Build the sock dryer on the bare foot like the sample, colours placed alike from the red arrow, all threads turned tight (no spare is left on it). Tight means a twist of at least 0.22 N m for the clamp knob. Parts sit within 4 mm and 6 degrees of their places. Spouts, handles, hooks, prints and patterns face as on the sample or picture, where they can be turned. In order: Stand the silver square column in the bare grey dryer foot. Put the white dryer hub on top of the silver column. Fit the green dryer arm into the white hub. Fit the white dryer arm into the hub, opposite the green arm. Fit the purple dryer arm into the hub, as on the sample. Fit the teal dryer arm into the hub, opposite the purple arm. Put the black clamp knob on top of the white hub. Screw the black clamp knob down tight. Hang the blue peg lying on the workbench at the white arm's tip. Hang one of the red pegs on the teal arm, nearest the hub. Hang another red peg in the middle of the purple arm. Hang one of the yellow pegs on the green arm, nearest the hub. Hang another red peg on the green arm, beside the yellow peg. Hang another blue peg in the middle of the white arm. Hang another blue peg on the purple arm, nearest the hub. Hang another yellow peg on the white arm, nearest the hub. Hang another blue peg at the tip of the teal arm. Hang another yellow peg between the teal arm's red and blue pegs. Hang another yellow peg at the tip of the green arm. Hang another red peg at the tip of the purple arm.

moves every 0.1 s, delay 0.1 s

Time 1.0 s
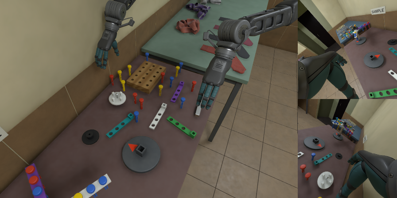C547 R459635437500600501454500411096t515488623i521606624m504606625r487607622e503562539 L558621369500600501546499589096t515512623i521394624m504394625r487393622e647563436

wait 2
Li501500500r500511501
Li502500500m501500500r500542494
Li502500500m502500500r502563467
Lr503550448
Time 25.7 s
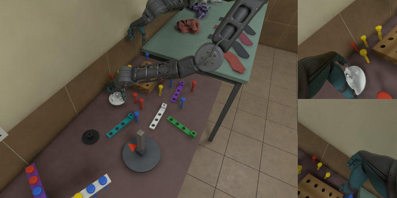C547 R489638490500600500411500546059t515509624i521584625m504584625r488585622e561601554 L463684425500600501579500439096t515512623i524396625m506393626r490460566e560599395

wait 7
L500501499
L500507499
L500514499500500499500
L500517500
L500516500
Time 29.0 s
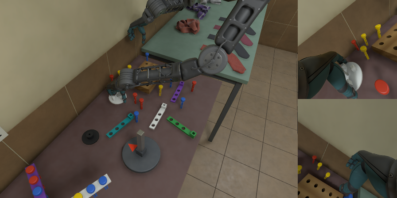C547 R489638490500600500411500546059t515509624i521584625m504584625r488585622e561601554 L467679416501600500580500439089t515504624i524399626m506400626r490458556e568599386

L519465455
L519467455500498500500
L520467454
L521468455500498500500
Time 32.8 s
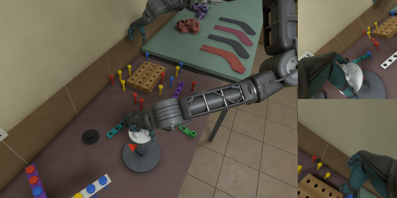C547 R489638490500600500411500546059t515509624i521584625m504584625r488585622e561601554 L499650346500600499584500446096t514510624i524400626m506394626r490457556e601581355

Li500496498
Lt500502500r500501502
Lr500502504
hold
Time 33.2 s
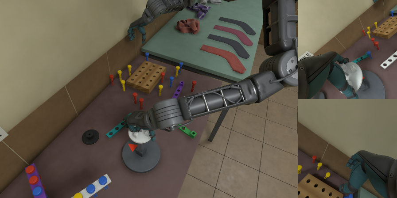C547 R489638490500600500411500546059t515509624i521584625m504584625r488585622e561601554 L499650346500600499584500446096t514511623i524399626m506394626r490457557e601582355

hold
hold
hold
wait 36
L504489504500497500500t501486502i500509500m500511500r500501507
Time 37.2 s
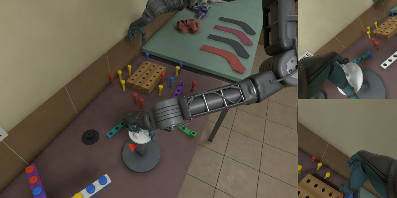C547 R489638490500600500411500546059t515509624i521584625m504584625r488585622e561601554 L499650346500600499584500446096t514511623i524399626m506394626r490459559e601582355

L509478509500493500500
L518474515500487500500i500508499m500511500
L525478521500482500500t500506500i500491499m500511500r500500501
L530485524500480500500m500512500
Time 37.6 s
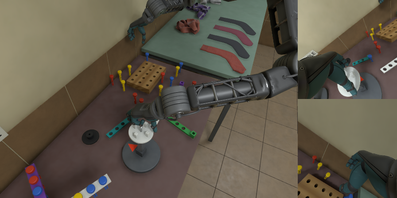C547 R489638490500600500411500546059t515509624i521584625m504584625r488585622e561601554 L505642352500600498592499460077t515499626i524405626m506408626r490460566e613576353

L533492523501479500500t500505499i500504500m500499500
L535499519501479500500t500494501i500513500m500497499r500500498e538475499
L538505517501479500500t500492499i500507499m500511499r499500500
L541512514501479500500t500492499i500508499m500512500r500500501
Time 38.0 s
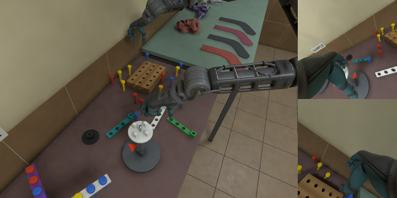C547 R489638490500600500411500546059t515509624i521584625m504584625r488585622e561601554 L519640360500600499599500487073t515500626i523410626m506413625r490460565e629566353

L543518513501479500500t500494499i500511500m500512500r500500501
L545524513501479500500t500490499i500512500e542510536
L546528514501479500500t500489500i500511500m500504500
L545532515500479500500t500489500i500505500
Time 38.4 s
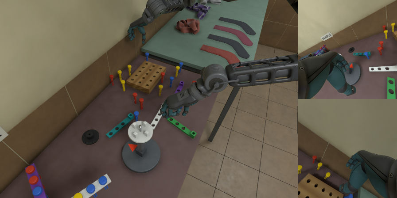C547 R489638490500600500411500546059t515509624i521584625m504584625r488585622e560601554 L536649366500600500599500516049t515489624i523423625m506425625r490460566e645568366

L540534514500479499500t500499500i500501500m500501500
L533536512500479499500t500495499i500503499m500504499r500500499
L528537508500480500500t500496500i500502500m500501500r501500500
L524539506499480500500t500495500r500500501
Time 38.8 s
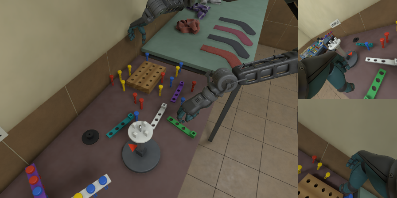C547 R489638490500600500411500546059t515509624i521584625m504584625r488585622e560601554 L551663371500600501590500544039t515482624i523427625m506429625r490460566e655578393

L522540504500480500500t500498500m500500501r500500501
L519541503500479500500t500493499i500504499m500503499r500500498
L518542500500480500500t500499500i500501500m500499500r500500499
L514537500500485500500i500499500
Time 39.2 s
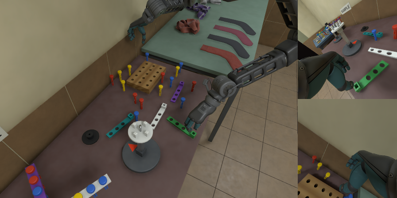C547 R489638490500600500411500546059t515509624i521584625m504584625r488585622e560601554 L559679372500600501574500567033t515477624i523429625m506429625r490460565e651588418

L509530501500491500500r500500501
L504517499499495500500e491507510
Le497502500
hold
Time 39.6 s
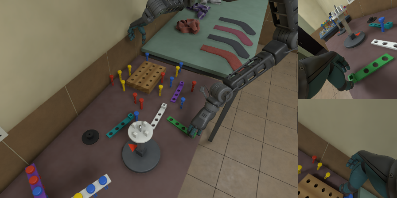C547 R489638490500600500411500546059t515509624i521584625m504584625r488585622e560601554 L562687372499600500567500574037t515479624i523427625m506427625r490460566e647591424

L500500499
hold
hold
hold
L500507501501500499500
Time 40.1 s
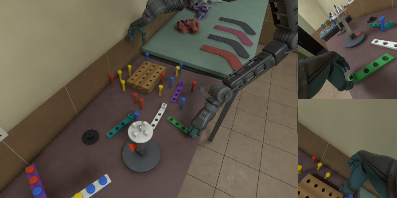C547 R489638490500600500411500546059t515509624i521584625m504584625r488585622e561601554 L562687372500600500568500574037t515479624i523427625m506427625r490460566e647591423

L500513502
L500517502
L500515501e494505498
L500510500e497503496
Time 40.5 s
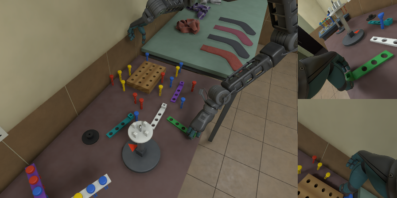C547 R489638490500600500411500546059t515509624i521584625m504584625r488585622e561601554 L562693373501600501567499574037t515479624i523427625m506427625r490460566e644593423

L500503499
hold
Lt500494500i500505500m500506500
Lt500488500i500511500m500512500
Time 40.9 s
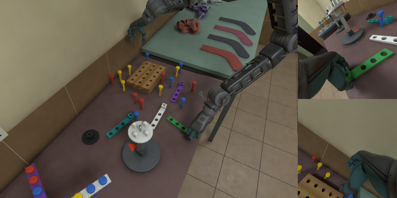C547 R489638490500600500411500546059t515509624i521584625m504584625r488585622e561601554 L562694372500600501568499574035t515478624i523428625m506428625r490460566e644593422

L500500500i500511500m500511500
Lt500497499i500502499m500502499
Lt501489497i499503499m500503498r500500498
Lt502480493i499507497m500508496r500500497
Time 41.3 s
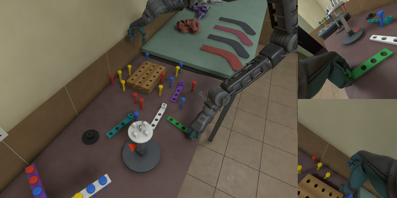C547 R489638490500600500411500546059t515509624i521584625m504584625r488585622e561601554 L562694372501600501567499574021t515471624i524435625m506435625r490460566e644593422

Lt502477492i499511497m500511496r500500497
Lm499511495r500500497
Lt502478492i498512496m499513495r500500497
Lr500500497
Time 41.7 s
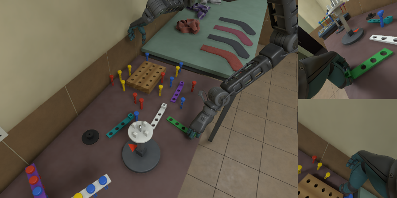C547 R489638490500600500411500546059t515509624i521584625m504584625r488585622e561601554 L562694372500600501567499574018t515469624i524435625m506436625r490460561e644593422

Lr500500497
hold
L499494499500501500500r500499497
L498483498500504500500
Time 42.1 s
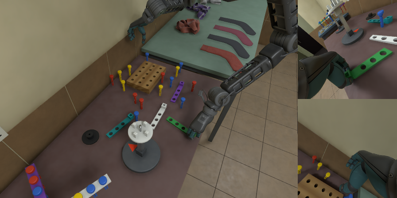C547 R489638490500600500411500546059t515509624i521584625m504584625r488585622e561601554 L562693372500600501568499574018t515469624i523436625m506436625r490459558e645593422

L494471497500509500500
L490463495500514500500r500499499
L487460494500517500500
L485461493500519500500
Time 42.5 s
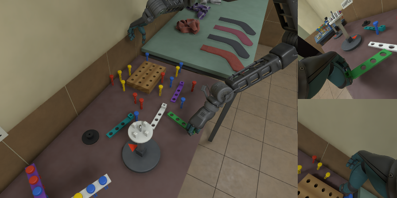C547 R489638490500600500411500546059t515509624i521584625m504584625r488585622e561601554 L558680371501600501579499561018t515469624i523436625m506436625r490458556e652586408

L484464493500519500500
L482465492500519501500
L480465491500519501500e493467433
L478464490501520500500e485463430
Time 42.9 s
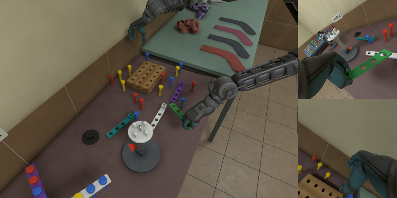C547 R489638490500600500411500546059t515509624i521584625m504584625r488585622e560601554 L551666368500600500592500538018t515469624i523436625m506436625r490458556e653575383

L475463489501520500500e478460432
L472463488501519500500e471459437
L468463488500519500500e464457441
L464462489500519500500
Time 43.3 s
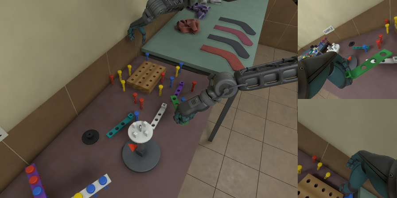C547 R489638490500600500411500546059t515509624i521584625m504584625r488585622e561601554 L540651363501600501599499512018t515469624i523436625m506436625r490458556e643559358

L463463490500519500500e462466461
L462464490501519500500e469483476
L462468491501519500500
L462472493501519501500
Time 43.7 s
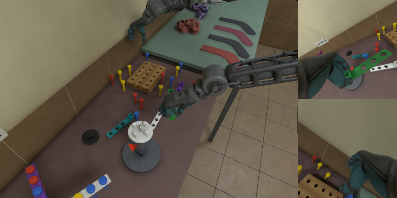C547 R489638490500600500411500546059t515509624i521584625m504584625r488585622e561601554 L525637359501600500599499486018t515469624i523436625m506436625r490458556e630551346

L463479493500519501500
L465486493500520500500
L467495492500520500500
L470504490500519500500
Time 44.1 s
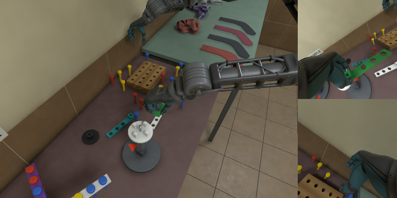C547 R489638490500600500411500546059t515509624i521584625m504584625r488585622e561601554 L511631355501600500592499460018t515469624i523436625m506436625r490458556e619563347

L476511491500516500500
L483516494500512500500
L491514496500507500500
L497509498t501477492i499511497m499511495r500499500
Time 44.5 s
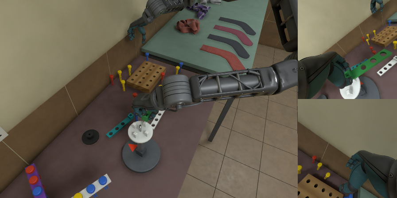C547 R489638490500600500411500546059t515509624i521584625m504584625r488585622e561601554 L504636352501600501583500444018t515469624i523436625m506436625r490458556e608572349

hold
L500501499
hold
L500500500500501500500
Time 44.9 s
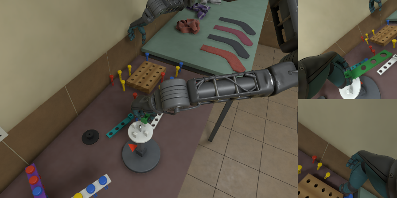C547 R489638490500600500411500546059t515509624i521584625m504584625r488585622e561601554 L504637352501600501583500444018t515469624i523436625m505436625r490457556e608573349

hold
hold
hold
L500502500502501498500
L499504501504502497500
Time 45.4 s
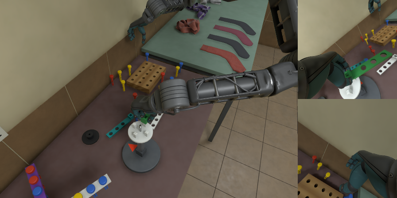C547 R489638490500600500411500546059t515509624i521584625m504584625r488585622e561601554 L504637352501600501582500443018t515469624i523436625m505436625r490457556e607573349

L499506501504503497500
L499508501
L500511500
L500514500
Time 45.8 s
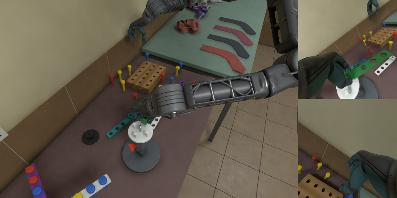C547 R489638490500600500411500546059t515509624i521584625m504584625r488585622e561601554 L503640352504600505581499441018t515469624i523436625m505436625r490457556e604575350

L501515500
L500513500t501483495i499509498m500509497
L500508500t500494498i500503499m500503499
Lt500501500i500499500m500499500
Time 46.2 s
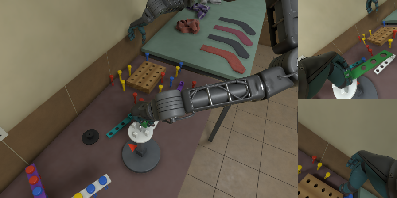C547 R489638490500600500411500546059t515509624i521584625m504584625r488585622e561601554 L504645352504600505581499441019t515470624i523436625m505436625r490457556e603577352

Lt500503500i500496500m500497500
Lt500504500i500495500m500495500
Lt500506500i500494500m500494500r500502504
Li500497500m500496500r500503506
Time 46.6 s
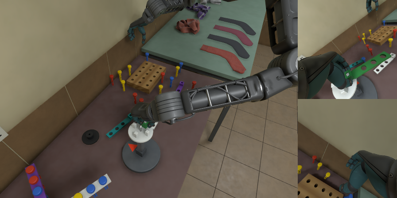C547 R489638490500600500411500546059t515509624i521584625m504584625r488585622e561601554 L504645352504600505581499441027t515473624i524431625m506432625r490457556e604577352

Lm501499500r500502507
Lr500501506
hold
hold
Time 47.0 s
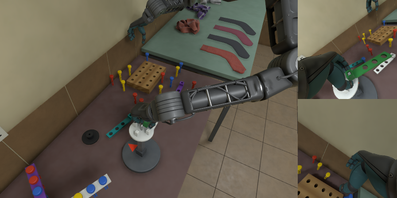C547 R489638490500600500411500546059t515509624i521584625m504584625r488585622e561601554 L504645352504600505581499441033t515477624i524429625m506429625r490460565e604577352

L503491504t500502500i500498500m500498500
L506482511500499500500
L514482524500498501500
L520489537500497501500
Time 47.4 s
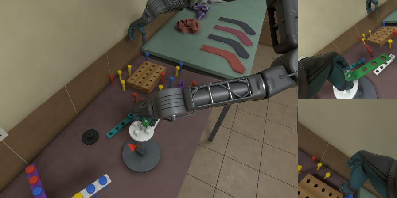C547 R489638490500600500411500546059t515509624i521584625m504584625r488585622e561601554 L505641355504600504581499442036t515479624i524427625m506428625r490460565e608574350

L523497547500496501500
L521502550499496500500
L520507550499496500500
L520510550499496501500
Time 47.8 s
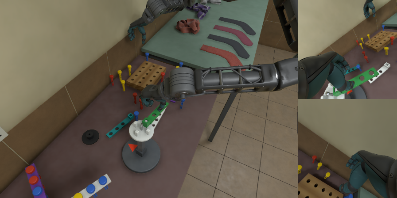C547 R489638490500600500411500546059t515509624i521584625m504584625r488585622e561601554 L513640374503600503584499446037t515479624i524427625m506428625r490460565e618571351

L520514548499496501500
L520520546499496501500
L518527542500496501500
L516534538500496501500
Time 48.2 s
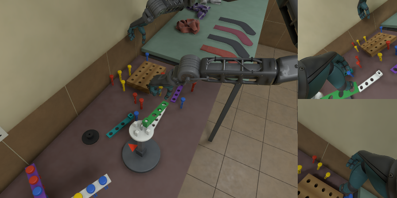C547 R489638490500600500411500546059t515509624i521584625m504584625r488585622e560601554 L521647393502600502587499451037t515479624i524427625m506428625r490460565e624575356

L513540533499497500500
L510544529499498500500
L508547526499498500500
L507548524
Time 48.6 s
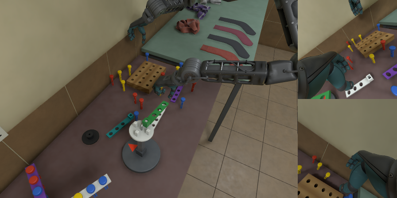C547 R489638490500600500411500546059t515509624i521584625m504584625r488585622e560601554 L526663406501600501589499454037t515479624i524427625m506428625r490460565e626586367

L506548522500498501500
L505547519
L503539513499499500500
L501527508
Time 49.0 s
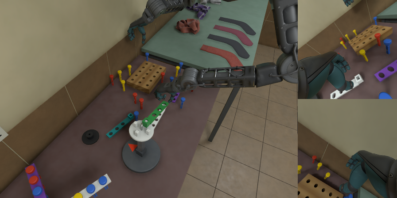C547 R489638490500600500411500546059t515509624i521584625m504584625r488585622e560601554 L528682414501600501590500456037t515479624i524427625m506428625r490460565e624594377

L500514503
L500506501
hold
L500500500
